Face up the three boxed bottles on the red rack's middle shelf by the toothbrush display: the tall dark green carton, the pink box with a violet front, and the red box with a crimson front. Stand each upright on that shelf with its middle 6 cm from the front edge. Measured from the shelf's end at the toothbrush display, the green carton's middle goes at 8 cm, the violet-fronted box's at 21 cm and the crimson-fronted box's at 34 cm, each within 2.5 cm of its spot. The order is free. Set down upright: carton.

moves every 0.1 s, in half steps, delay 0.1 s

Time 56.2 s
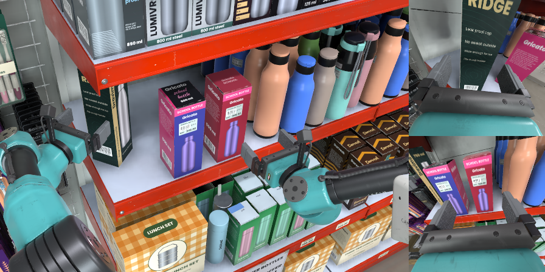C543 R540678441452500587587500548094 L438678454539500592592500461094

L500500500
hold
L502500502
L506496512
L513494526
L522492543500498500500
L528490557
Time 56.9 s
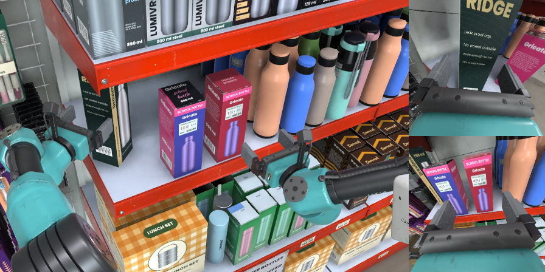C543 R540678441452500587587500548094 L440678458538500592592500462094

L528494559
L524500557
L520500547
L515500535
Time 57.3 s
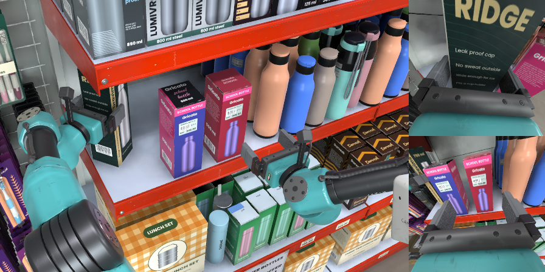C543 R540678441452500587587500548094 L446677471538500592592500462094

L507498516
L502500504
hold
L500500500500500500497
